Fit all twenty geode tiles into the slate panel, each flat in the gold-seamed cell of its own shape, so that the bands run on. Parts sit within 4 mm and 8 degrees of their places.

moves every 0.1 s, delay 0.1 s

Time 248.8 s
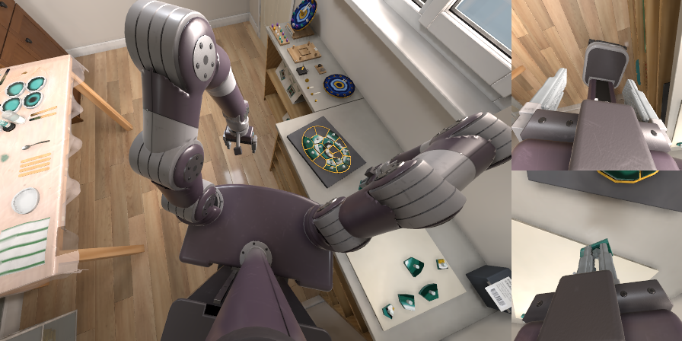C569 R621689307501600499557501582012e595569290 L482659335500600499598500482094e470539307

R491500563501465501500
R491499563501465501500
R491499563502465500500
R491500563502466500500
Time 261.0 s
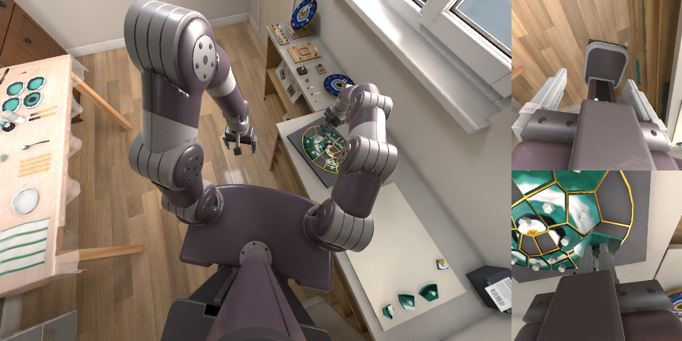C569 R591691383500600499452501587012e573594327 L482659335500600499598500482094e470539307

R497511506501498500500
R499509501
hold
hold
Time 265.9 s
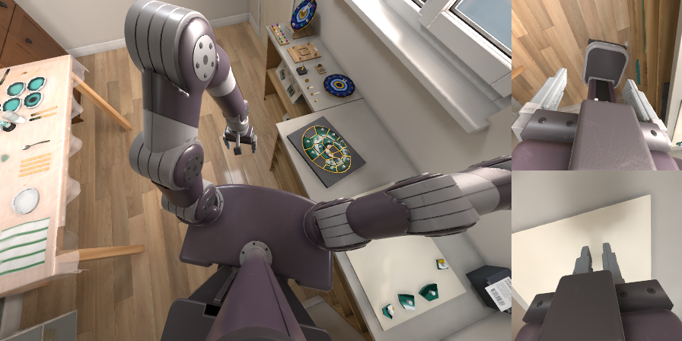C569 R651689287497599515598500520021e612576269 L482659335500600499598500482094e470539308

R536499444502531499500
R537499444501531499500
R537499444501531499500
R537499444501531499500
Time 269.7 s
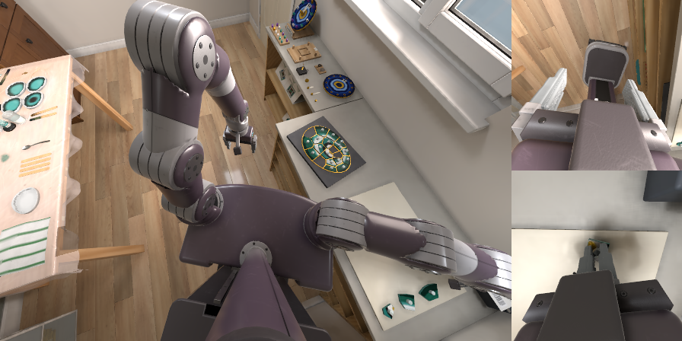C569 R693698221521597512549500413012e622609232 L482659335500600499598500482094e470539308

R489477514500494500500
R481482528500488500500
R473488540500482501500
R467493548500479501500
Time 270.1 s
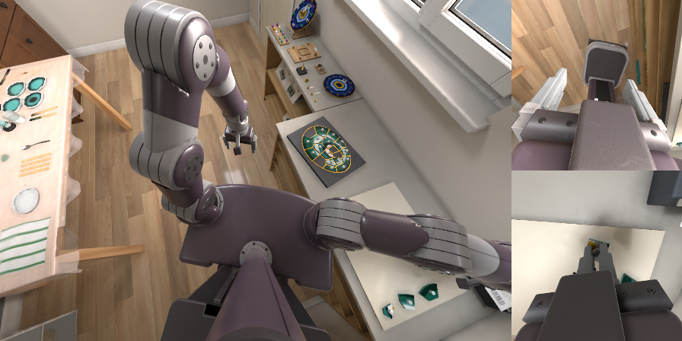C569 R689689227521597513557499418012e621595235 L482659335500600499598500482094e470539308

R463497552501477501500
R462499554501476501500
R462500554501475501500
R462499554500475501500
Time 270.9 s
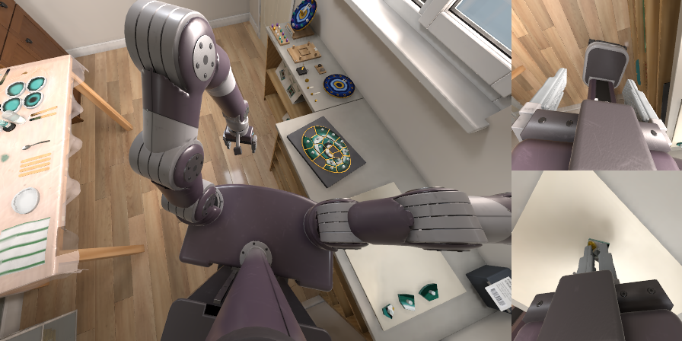C569 R660688270508597522595499470012e613577257 L482659335499600499598500482094e470539308

R462500553501475501500
R462500553501476501500
R462499553501476500500
R463499553501476500500
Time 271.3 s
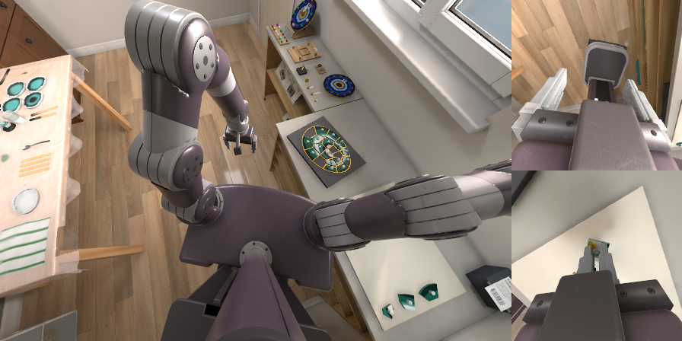C569 R645688293499597524600500505012e609573270 L482659335499600499598500482094e470539307

R463499553501476500500
R462499552500475501500
R463499552500475501500
R463499552501476501500
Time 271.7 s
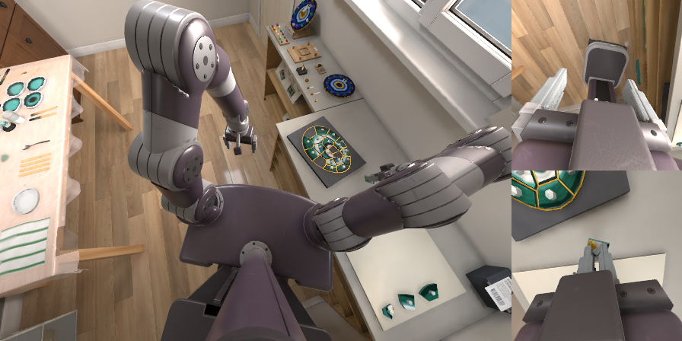C569 R630688315491597521592500538012e603573285 L482659335499600499598500482094e470539307

R463499553501476500500
R463499553501476500500
R463500552501476501500
R465501549501478501500
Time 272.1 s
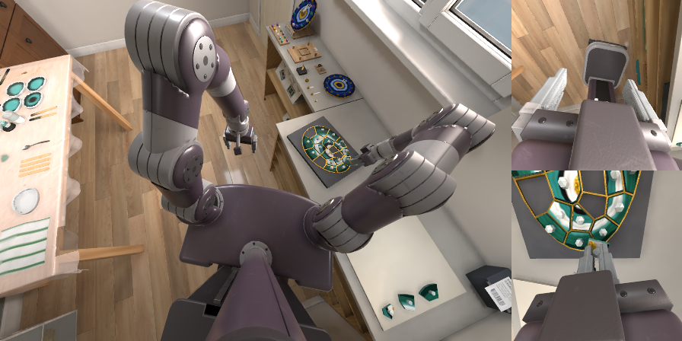C569 R615688337485597517574500567012e595575300 L482659335500600499598500482094e470539307

R469504543501480501500
R477507532501485500500
R486509520501490500500
R493510509
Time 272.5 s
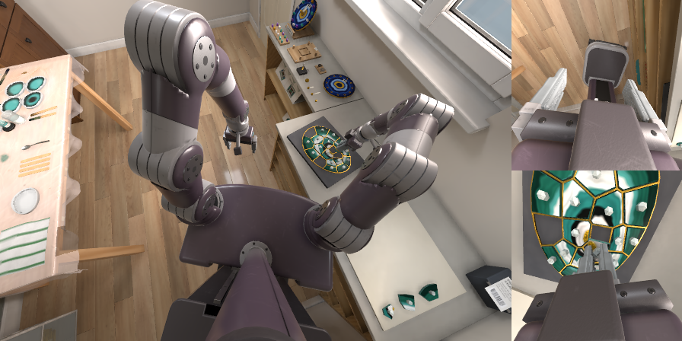C569 R603690354480597511552501585012e588581311 L482659335500600499598500482094e470539307

R497510503
R499507500
hold
hold
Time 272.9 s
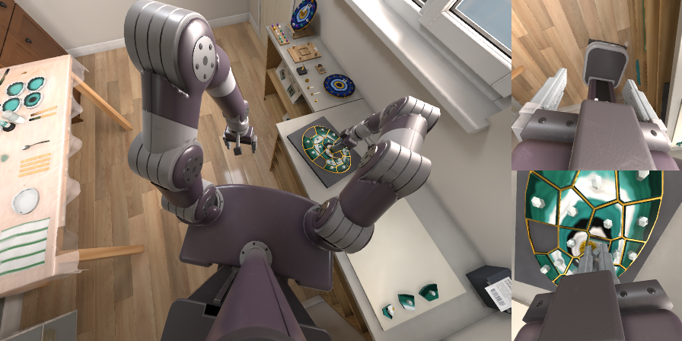C569 R601694357479597511549500587012e588585313 L482659335500600499598500482094e470539307

hold
hold
hold
R500499499
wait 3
R499502499
R499505499500499500500
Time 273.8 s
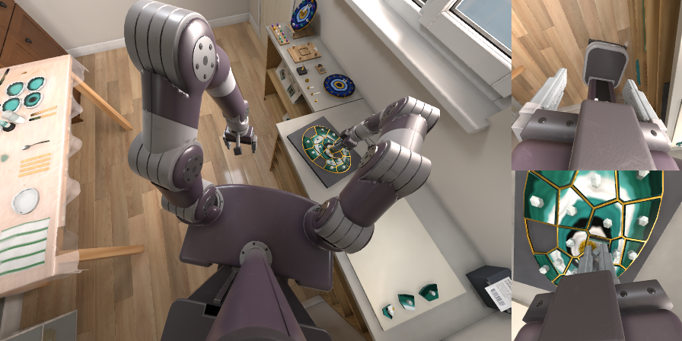C569 R601694357479597511549500587012e588585313 L482659335500600499598500482094e470539307

R499507499
R499507500
R499505500
R499504499
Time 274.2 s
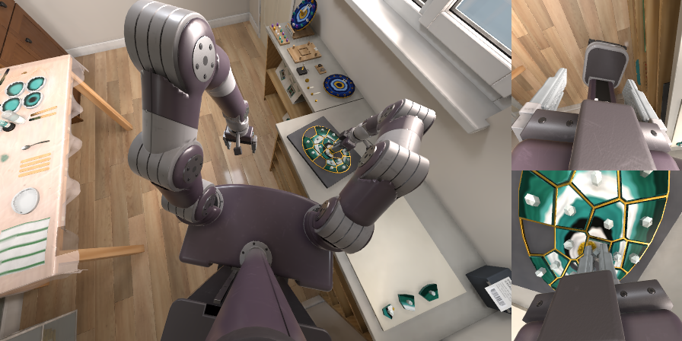C569 R601698357479597511548500588012e588588314 L482659335500600499598500482094e470539307

hold
hold
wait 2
R499500499500500500510
R499500499500500500506
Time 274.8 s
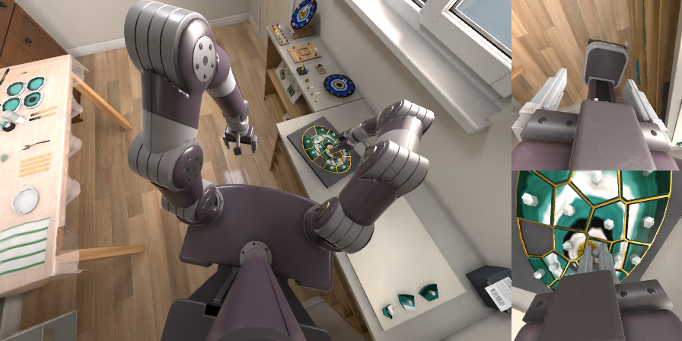C569 R601698357479597511548500588012e589589314 L482659335500600499598500482094e470539307

hold
R500498500
R500496500
R499487499
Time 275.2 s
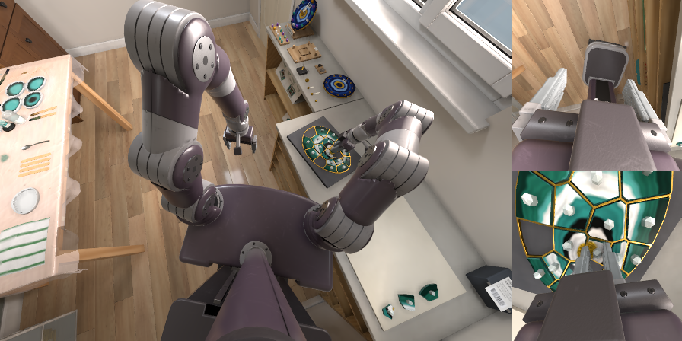C569 R601699357479597511548500588021e589589314 L482659335500600499598500482094e470539307

R499479498500501500500
R502479493500503500500
R506484485500506499500
R513489471499512498500
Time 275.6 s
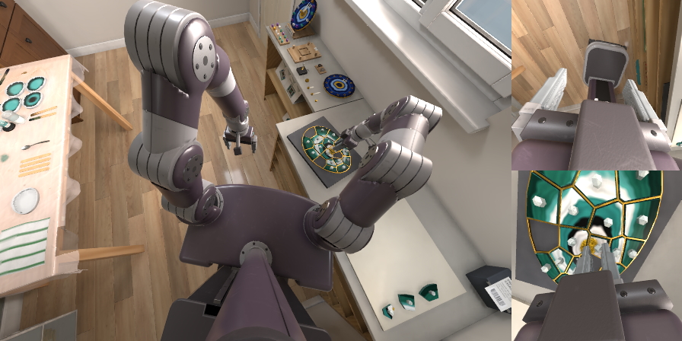C569 R601692356479597512550500587018e588583312 L482659335500600499598500482094e470539307

R518493458498518498500
R523496448497523496500
R525498443495525495500
R526499441493525495500
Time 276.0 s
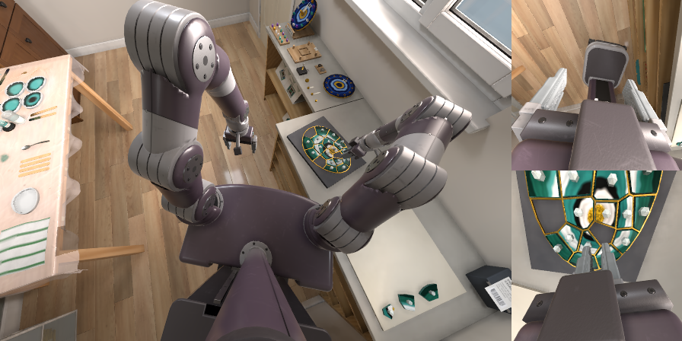C569 R609689340486598514569500572018e591575303 L482659335500600499598500482094e470539307

R526500440492525495500
R526500439491525495500
R525500439491525496500
R525499440492526497500
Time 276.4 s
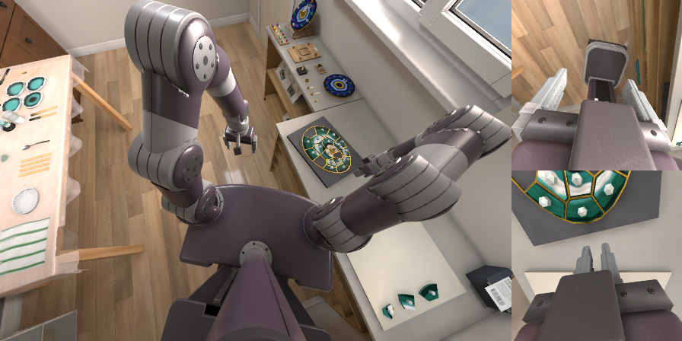C569 R618689319495599509588500547018e597570292 L482659335500600499598500482094e470539307

R525499440494526498500
R525499440496525499500
R525499441498525499500
R525499442502526499500
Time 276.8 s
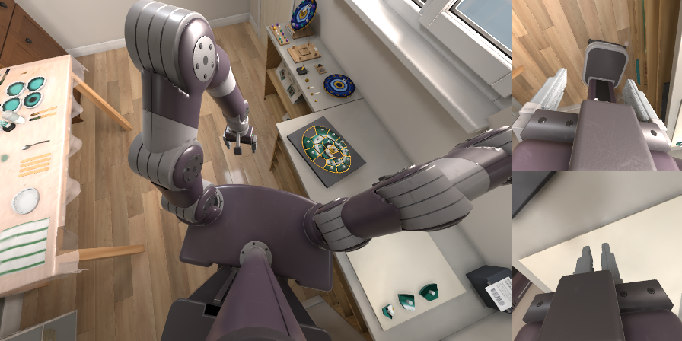C569 R630689291500600501600500508018e604569279 L482659335500600499598500482094e470539307

R525499443505526499500
R525499443507526498500
R526499443507526497500
R526499442505525497500
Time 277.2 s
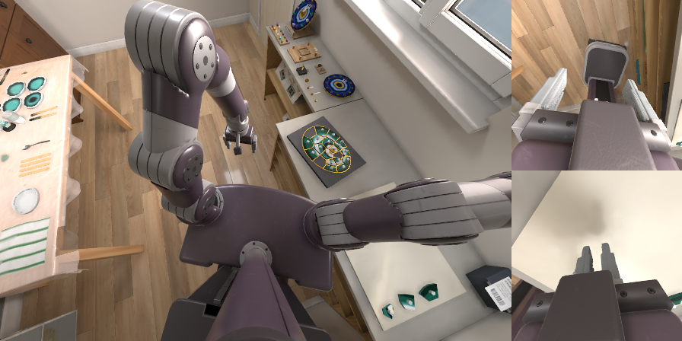C569 R641689267502600508596500471018e609570260 L482659335500600499598500482094e470539307

R526499442502525498500
R526499441500526499500
R526500441498526500500
R526500440498526501500
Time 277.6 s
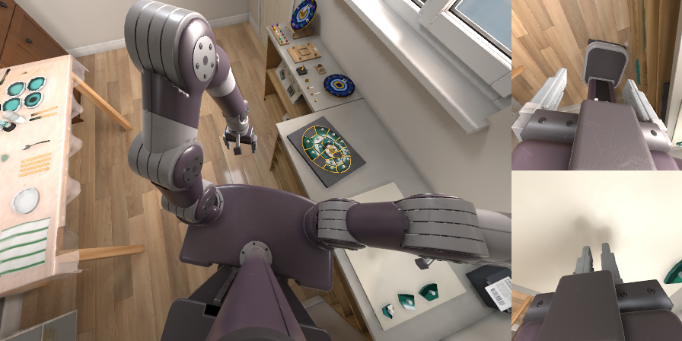C569 R651689243508599511579501438018e611573244 L482659335500600499598500482094e470539308

R526499440498526501500
R525499440498526501500
R525500441498525501500
R524503444498524501500
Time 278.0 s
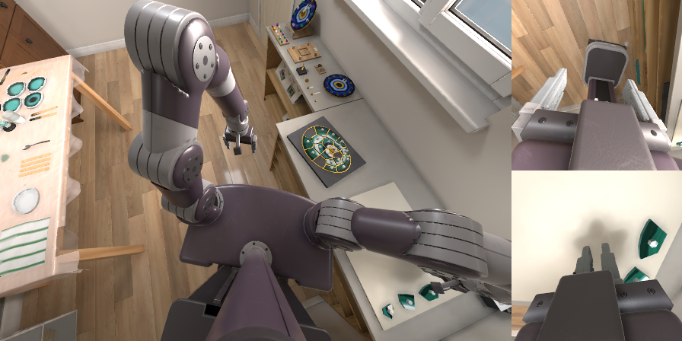C569 R662689219509599506551501414018e613580231 L482659335500600499598500482094e470539308

R521507450498521501500
R515511463499516500500
R509513477499510500500
R504508490499505500500
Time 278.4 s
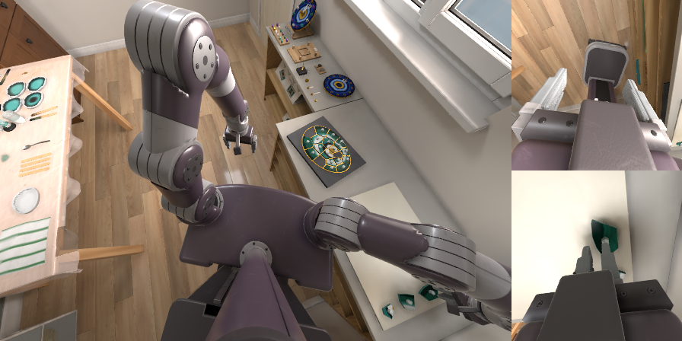C569 R670692199508600503524501403018e615593222 L482659335500600499598500482094e470539308

R501503497
hold
hold
hold
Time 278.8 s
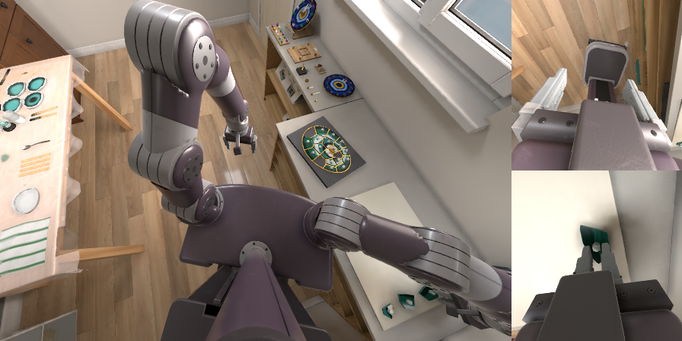C569 R671694196508600502519500402018e616597221 L482659335500600499598500482094e470539308

hold
R500499501
hold
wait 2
R498506501
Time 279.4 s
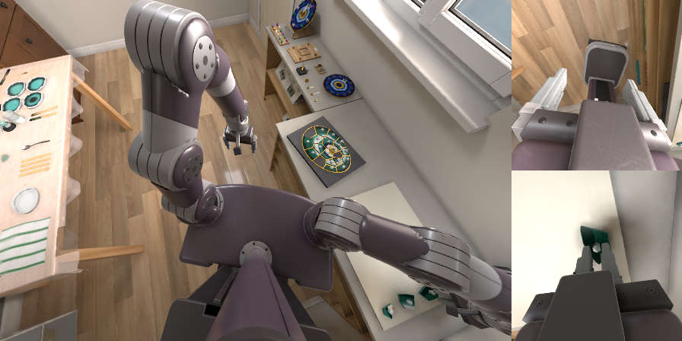C569 R671694196508600502520500402018e616597221 L482659335500600499598500482094e470539308

R497513502
R497515501
R498511501
R499505500
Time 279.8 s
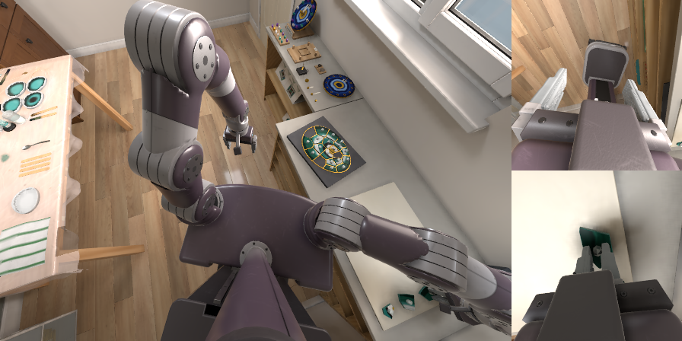C569 R671699196508600502520500402018e616600221 L482659335500600499598500482094e470539308

hold
hold
hold
R499499501500500500482
hold
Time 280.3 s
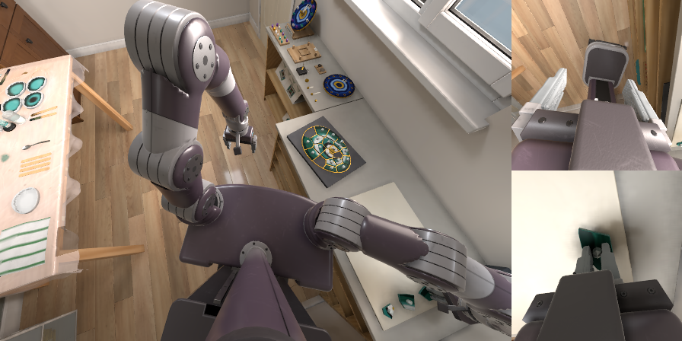C569 R671700196508600502520500402018e617602221 L482659335500600499598500482094e470539308

hold
hold
R499493500
R499482500
R498474504
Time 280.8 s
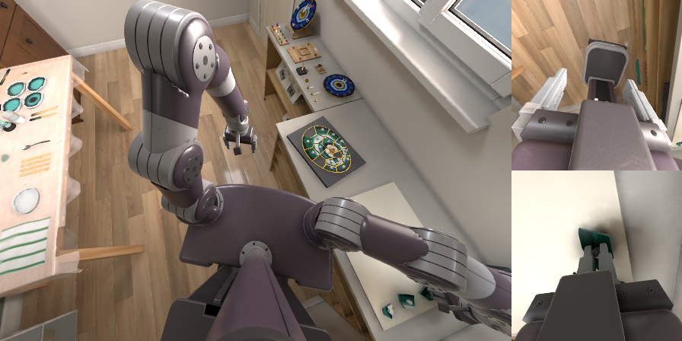C569 R671699196508600502520500402012e616601221 L482659335500600499598500482094e470539308

R494473510500499500500
R487479522500498500500
R480485537500498500500
R474491549500498500500
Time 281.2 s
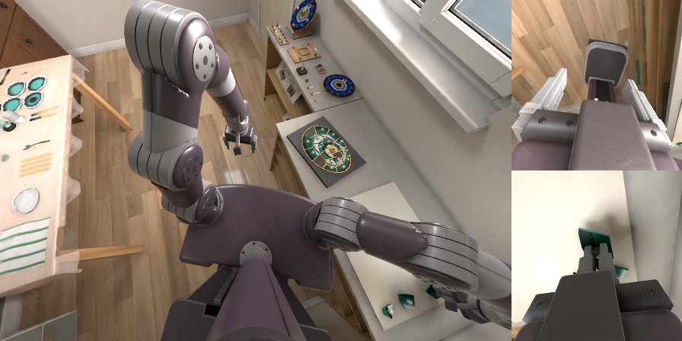C569 R667690203509600501521499402012e615589223 L482659335500600499598500482094e470539308

R470495556500497501500
R468498559501497501500
R467499559501497501500
R467499559501497501500
